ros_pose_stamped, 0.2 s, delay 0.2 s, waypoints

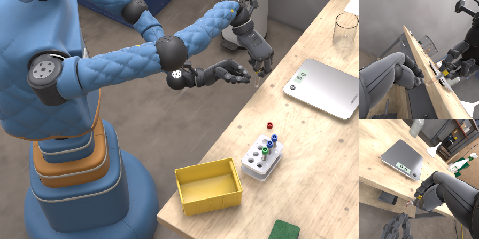R 669 -157 54, -5 -5 -100, 54 -84 2, 6, tips 17 34 123, 24 54 124, 6 60 125, -14 43 56. L 633 -124 -18, 71 -71 0, -71 -71 0, 0, tips 17 -41 123, 24 -52 125, 6 -50 124, -13 -41 61. Camera 314 -1375 1409, 5 62 -78, 98 -17 -7
right_pose: {position: {x: 0.6690, y: -0.1568, z: 0.0542}, orientation: {x: 0.958, y: 0.283, z: -0.031, w: 0.018}}
right_gripper: {position: 0.0063}
right_thumb: {thumb_x: 0.0169, thumb_y: 0.0345, thumb_z: 0.1232}
right_index: {index_x: 0.0241, index_y: 0.0542, index_z: 0.1242}
right_middle: {middle_x: 0.0056, middle_y: 0.0603, middle_z: 0.1246}
right_ring: {ring_x: -0.0136, ring_y: 0.0429, ring_z: 0.0561}
left_pose: {position: {x: 0.6334, y: -0.1235, z: -0.0181}, orientation: {x: 0.653, y: -0.269, z: 0.654, w: 0.272}}
left_gripper: {position: 0.0000}
left_thumb: {thumb_x: 0.0166, thumb_y: -0.0406, thumb_z: 0.1231}
left_index: {index_x: 0.0239, index_y: -0.0519, index_z: 0.1247}
left_middle: {middle_x: 0.0056, middle_y: -0.0497, middle_z: 0.1239}
left_ring: {ring_x: -0.0133, ring_y: -0.0414, ring_z: 0.0613}

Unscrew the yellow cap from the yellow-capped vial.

right_pose: {position: {x: 0.6726, y: -0.1594, z: 0.0282}, orientation: {x: 0.958, y: 0.283, z: -0.027, w: 0.016}}
right_gripper: {position: 0.0000}
right_thumb: {thumb_x: 0.0172, thumb_y: 0.0446, thumb_z: 0.1200}
right_index: {index_x: 0.0243, index_y: 0.0501, index_z: 0.1224}
right_middle: {middle_x: 0.0056, middle_y: 0.0518, middle_z: 0.1211}
right_ring: {ring_x: -0.0135, ring_y: 0.0433, ring_z: 0.0562}
left_pose: {position: {x: 0.6326, y: -0.1235, z: -0.0177}, orientation: {x: 0.653, y: -0.269, z: 0.654, w: 0.271}}
left_thumb: {thumb_x: 0.0176, thumb_y: -0.0429, thumb_z: 0.1219}
left_index: {index_x: 0.0239, index_y: -0.0494, index_z: 0.1238}
left_middle: {middle_x: 0.0056, middle_y: -0.0489, middle_z: 0.1242}
left_ring: {ring_x: -0.0133, ring_y: -0.0414, ring_z: 0.0614}
